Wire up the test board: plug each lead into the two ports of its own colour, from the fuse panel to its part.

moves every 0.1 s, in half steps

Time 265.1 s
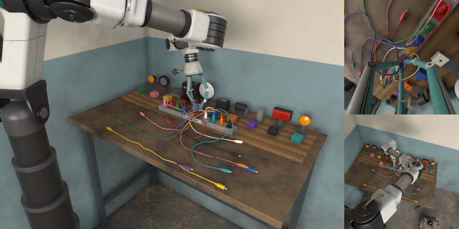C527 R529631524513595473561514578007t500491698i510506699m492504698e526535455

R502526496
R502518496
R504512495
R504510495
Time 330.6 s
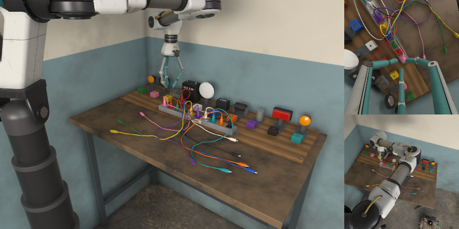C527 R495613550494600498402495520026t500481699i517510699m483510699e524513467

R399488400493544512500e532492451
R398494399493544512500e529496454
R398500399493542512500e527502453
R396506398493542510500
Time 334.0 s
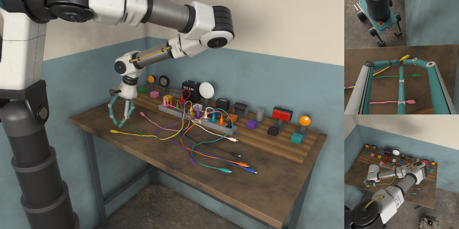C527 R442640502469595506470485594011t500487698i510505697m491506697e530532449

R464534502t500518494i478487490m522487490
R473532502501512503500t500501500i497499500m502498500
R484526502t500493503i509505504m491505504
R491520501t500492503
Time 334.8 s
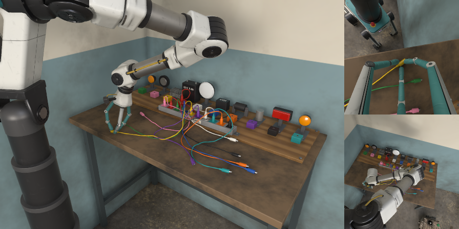C527 R437647504468594509480484597017t500485699i513507699m487507700e527538450

R489508500
R489508500i501502502e493502510
R491508501i502503503
Ri504504504
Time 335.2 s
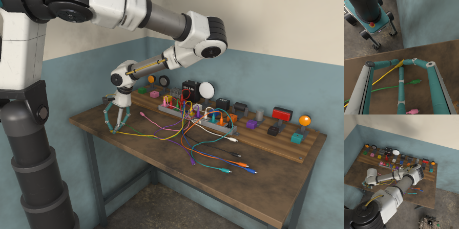C527 R435647504468594510480483596015t500485699i510505697m487507700e526538451

Ri505505504
Ri506506505
Ri503503503
hold
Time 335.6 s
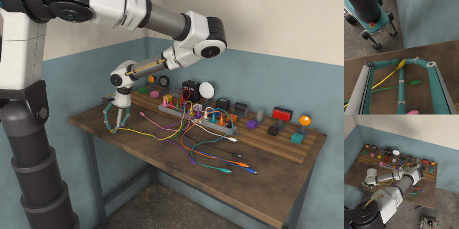C527 R435648504468594509480483596019t500485699i515509700m487507699e526539452

Rt500502500i499500500m502499500
R499504497501500503500t500504500i498499499m504498500
R499504497501500507500t500504500i498498499m504498500
R502504496t500501500i497498499m501500500
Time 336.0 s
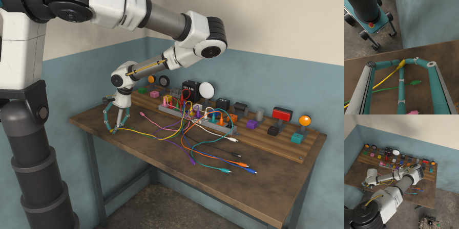C527 R435648504466593510480483596015t500488699i515509700m490506700e526539451

Rt500504498i490494497m507496497
R499504497501500503500t500505498i489493496m508495497
R499500497
R502486496t500506498i489493496m508495497
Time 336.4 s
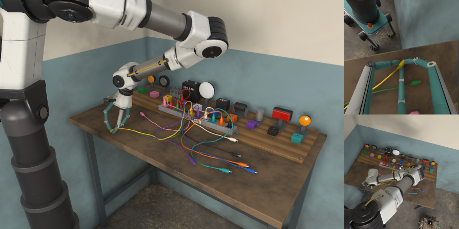C527 R435648504464593510480482596013t500489699i514508699m491505699e527538450

R504466495t500507498i487493496m509495496
R506444496t500508497i486492495m511494495
R506432496t500506498i490494497m509497497
R502446496
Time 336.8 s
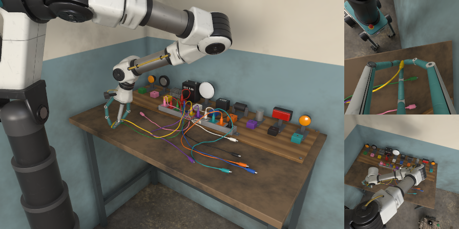C527 R436641504464593510480482596008t500491698i511507699m492503698e529535448

hold
hold
R498494499
hold
hold
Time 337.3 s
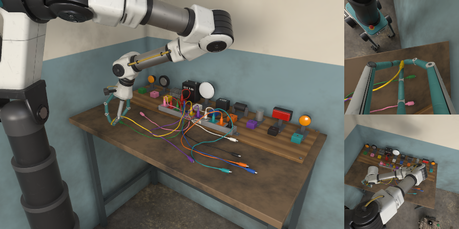C527 R436638504464593510480482596008t500491698i511507699m492503698e530533447

hold
hold
R501472503
R507446509501498498500t500509496i485490493m514494494
R516422524503486493500t500511496i483489493m516494494e513450506
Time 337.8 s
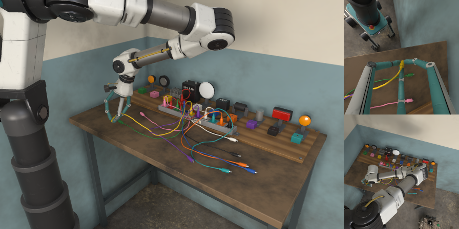C527 R437634505464593510480481596007t500491697i511507699m493503698e531532447

R525414539507472488500i483489492m516494493e508442517
R535416556509462484500e503438528
R544420569509456484500e500438530
R554428582510456482500
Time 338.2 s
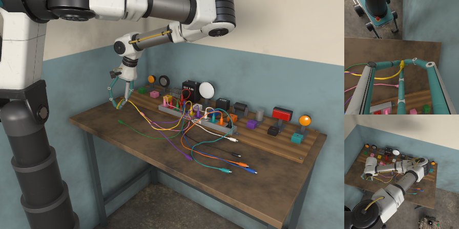C527 R443621513470595508460479589007t500491697i511506699m493503698e531523451

R562434590510456482500m515494494
R566442598510456482500
R571448603510456482500
R572456605510456482500
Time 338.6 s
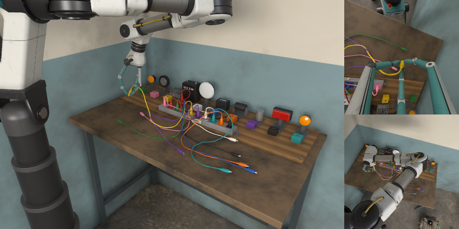C527 R453614527476597507441479578007t500491697i511506699m493503698e530516457

R576462607510456482500e480472541
R573468608511456481500e477474544
R576474607511454481500e474478545
R572480605512454481500e472486545
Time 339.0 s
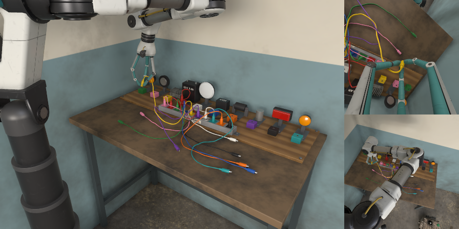C527 R467609546484598508420483558007t500491697i511506699m493503698e526512464

R571484603512454483500e469492546
R569490597512456481500e467496547
R565494591511456481500
R559500584512456481500
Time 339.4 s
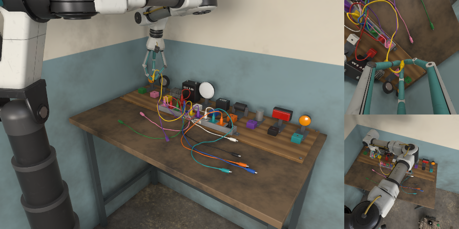C527 R478607560490599510409487539007t500491697i511506699m493503698e521511471

R554506578512454481500t500511496i481489492m516492493
R549510569512454481500
R543512562512454481500
R538514553512456481500
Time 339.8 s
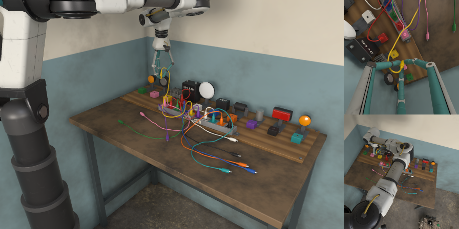C527 R487609574497599515401495511007t500491697i511507699m493503698e516512477

R533518545512456483500
R525522537512456483500
R521526531510456482500
R518534523510462482500e489518510
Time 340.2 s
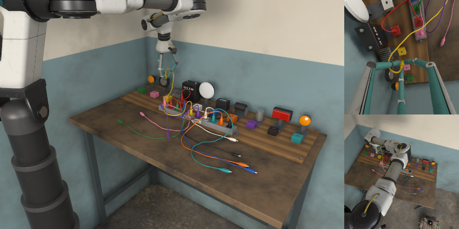C527 R492613579501598519401503490007t500491697i511507699m493503698e513515479

R514538519508468486500e487518510
R508544512508480491500e490522509
R503544508504488495500
R501534503
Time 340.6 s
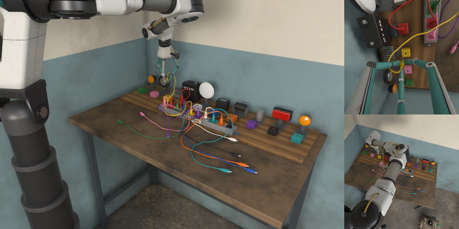C527 R494620583504597523403509476007t500491697i511507699m493503698e511517481

hold
hold
R497498497
hold
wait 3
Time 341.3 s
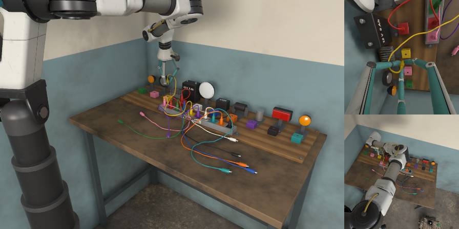C527 R494622583504597524404510476007t500491697i511507699m493503698e511519481

hold
R497496497
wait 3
R496494498e500504500
Re503510499
Re505516498
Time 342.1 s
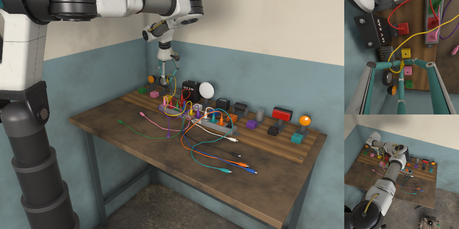C527 R494622583504597524404510476007t500491697i511507699m493503698e511519481

Re506520496
R499496497e508524497
R499496497e506522496
R499498497e505520498
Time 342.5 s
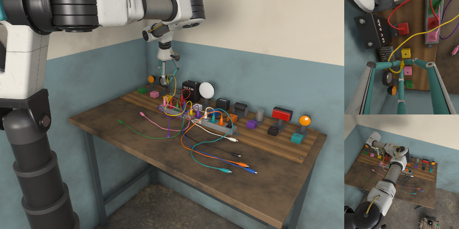C527 R494622583504597524404510476007t500491697i511507699m493503698e513522480

hold
hold
hold
hold
hold
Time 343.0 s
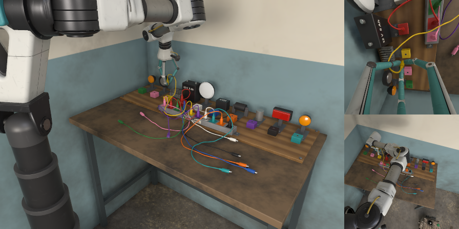C527 R494622583504597524404510476007t500491697i511507699m493503698e513523480

R500518496500500504500t500513495i480488491m518491492
R501538492501500509500t500514495i478487490m519490491
R504552491500498515500
R504556491500498515500
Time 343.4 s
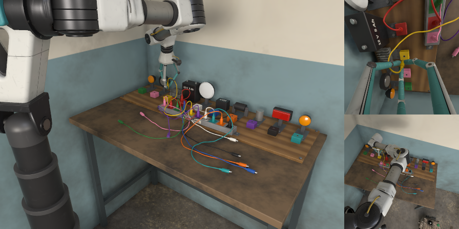C527 R494628582499597523403505475006t500492697i511507699m493503697e513526479

R502548496502498512500
R499540497
R495528502501500503500
R492520503
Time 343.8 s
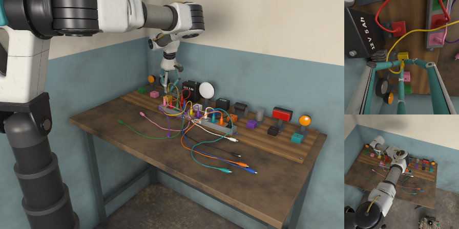C527 R494634582495597524403501475006t500492697i511507699m493503697e513530479

R491512505
R492508503
R494508498
R496506494
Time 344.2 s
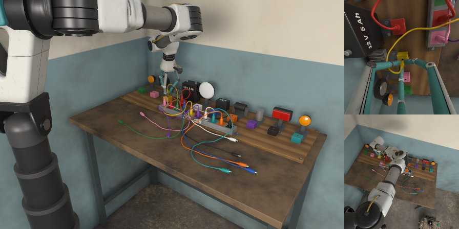C527 R494636583494597524403501475006t500492697i511507699m493503697e511531480

R500504496
R504504500
R501504503
R495506502t500516494i475485489m522489490
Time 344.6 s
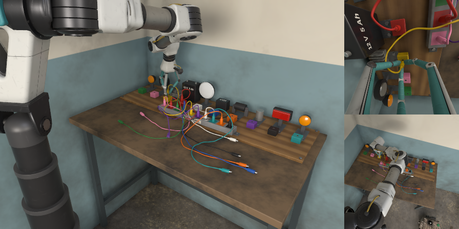C527 R494637583494597524403501475006t500492697i511507699m493502697e511532480

R493506497t500519492i472483486m525487487
R495508491t500521491i469481484m528485485
R499508493
R503510497m528486486
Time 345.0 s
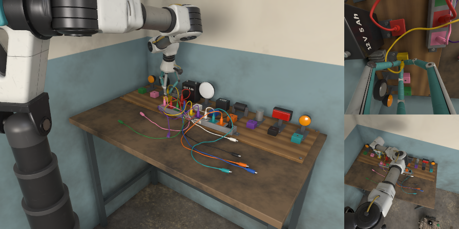C527 R494637582495597524403501475005t500492697i510507698m493501697e511532480

R500510500
R496510500
hold
R494512498
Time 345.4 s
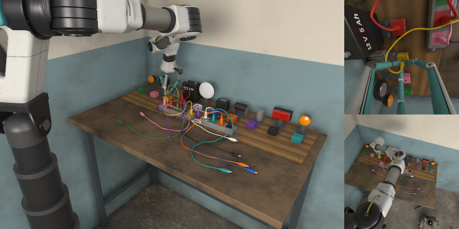C527 R494637583495597524403501475005t500492697i510507698m493501697e511532480

hold
hold
R498508499t500518493i473483487m525488488
R499506502t500516494i476484489m523489490
R495506502t500515495i477485490m521490491
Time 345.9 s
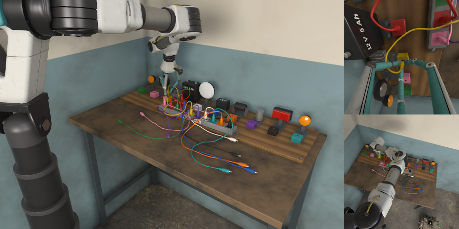C527 R494637583495597524403501475006t500492697i510507698m493501697e511532480

R491506501t500514495i478486490m520491491
R491506496i479486491m519491492
R493508491t500513495m519492492e502498496
R499510491i480487491
